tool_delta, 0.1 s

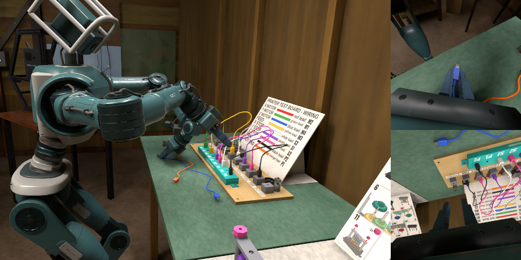R 101 268 903, 68 71 18, -26 0 97, 26. L -130 451 1258, -61 71 35, 51 2 86, 13. Base. Camera 467, 1 25 97, 100 -3 0

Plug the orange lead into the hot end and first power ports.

R500500500 L500500500500500500515
